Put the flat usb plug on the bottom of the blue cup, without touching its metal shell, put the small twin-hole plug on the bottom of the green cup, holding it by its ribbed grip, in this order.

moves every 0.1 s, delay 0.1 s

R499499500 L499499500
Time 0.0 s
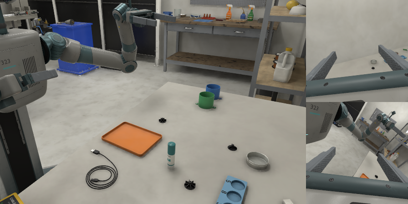C526 R408564425517518597592461492128e356625351 L512531517578507438438502422128e458600599

R500500499500501500500 L497501497501500501500
R501501496500503501491 L495504492501499502489
R504504492500507503500 L490510482503498505500
R508507487500512505491 L485516470505497508490
R511510482501516506500 L479523459507496511500
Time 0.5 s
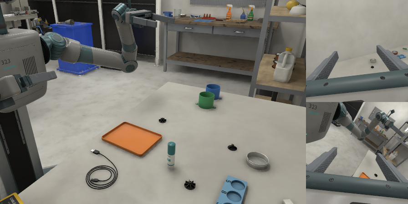C526 R409565424521519596592463487110e352626350 L511533513579511440439501421107e461597595

R514513478501520507490 L474528451508495513490
R516515476501522508500 L471532447509495514500e530464457
R517516476501523509491 L470535447509496514490e525457465
R516516476500523509500 L470537450509496513500e520452471
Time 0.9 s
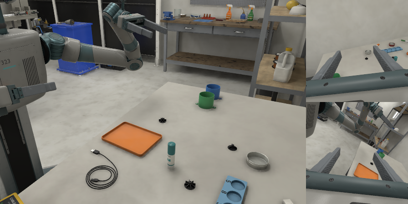C526 R414569417539520590590470468100e343626348 L504542498579526445443500418097e469590584

R516517477500522509491 L469539451508496512491e519457468
R516519477500522509500 L469540452507497511500e516460464
R517520476501523509491 L468542452506497511491e514462459
R517520476501523509500 L468544454506497510500e512464458
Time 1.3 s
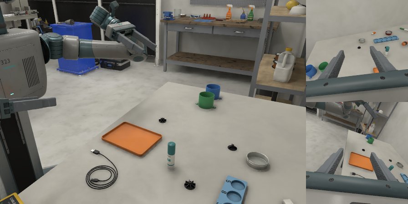C526 R421576408561526575579481442073e328626346 L492557478577544454448500414069e478571569

R517521476501523509491 L468544456505498509491e509466456
R516522477500523509500 L467545458505498508500e507468456
R517524477500523509491 L467546459504499507495e504470454
R517524477500523509500 L467547460503499506500e501470451
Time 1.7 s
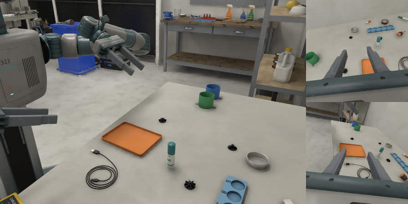C526 R427584399576533556562490422055e321624345 L481573462573554459451500413055e481559552

R517525476501523509500 L467547460503499506500e498471447
R516526477500523509500 L466548462503499505500e495472443
R516527476500523509500 L466548463502499505500e492473442
R517527477500522509500 L465549464e488475439
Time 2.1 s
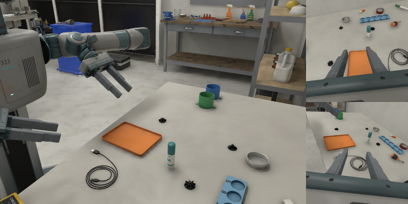C526 R433593392583541537542496409055e321625345 L472588449571559462453500412055e480552537

R517529477501523509500 L466549465501500503500e484476437
R517530477500523509500 L465551467e479479433
R516531477500523509500 L466551468501500502500e477494433
R515530478500521508500 L467549470e476504437
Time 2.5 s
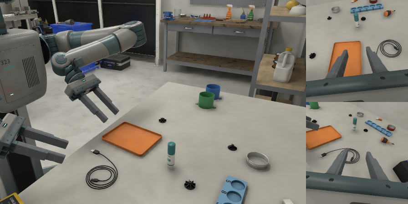C526 R440604382585551511513500401055e329628348 L459608435570562464454500411055e473542508

R514527480500520508500 L470544473e476509444
R512522485500516506500 L476535479e481511458
R508515490500511505500 L482524486
R504509495500507503500 L489514492
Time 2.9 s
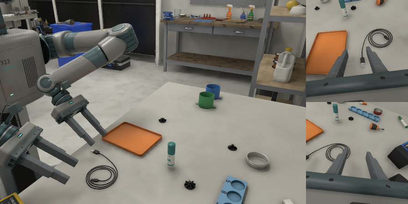C526 R445613376581558494492500400055e336631351 L450622426570562464454500411055e467545493

hold
hold
hold
hold
